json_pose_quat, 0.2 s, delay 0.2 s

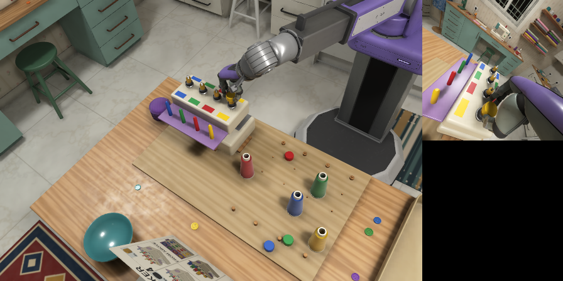R 702 -227 256, 1 0 -100, -13 -99 -1, 24, tips 16 27 121, 25 65 123, 6 67 123, -8 28 67, -17 31 57. Base. Camera 1230 267 1037, -37 -45 -81, -65 75 -11
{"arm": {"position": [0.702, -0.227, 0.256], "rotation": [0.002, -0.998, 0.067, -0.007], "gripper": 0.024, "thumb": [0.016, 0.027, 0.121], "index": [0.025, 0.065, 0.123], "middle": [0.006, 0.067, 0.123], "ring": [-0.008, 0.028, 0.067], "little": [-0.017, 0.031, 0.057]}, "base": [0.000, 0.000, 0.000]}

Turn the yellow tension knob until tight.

{"arm": {"position": [0.702, -0.227, 0.257], "rotation": [-0.002, -0.957, 0.290, -0.001], "gripper": 0.026, "thumb": [0.016, 0.026, 0.122], "index": [0.025, 0.066, 0.123], "middle": [0.006, 0.068, 0.123], "ring": [-0.008, 0.029, 0.069], "little": [-0.017, 0.031, 0.058]}}
